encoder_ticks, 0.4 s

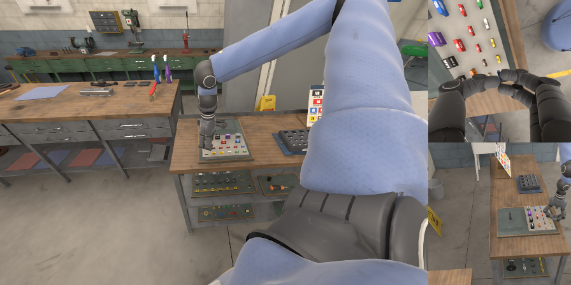R joints -42 127 34 128 -63 6 29, 609 -392 94, 9 -5 -99, -58 81 -9, 0, tips 0 -11 158, 15 10 160, -15 7 159. Torso joints 646. Base. Head -37 40. Camera 123 -57 611, 61 -46 -65, -61 -80 0
1572,3494,2434,3505,1329,2122,2374,0,0,-11,158,15,10,160,-15,7,159,646,0,0,2048,1624,2505

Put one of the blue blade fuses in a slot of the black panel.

1675,3374,2352,3508,1262,2128,2259,0,0,-8,157,15,7,159,-15,6,159,647,0,0,2048,1626,2505
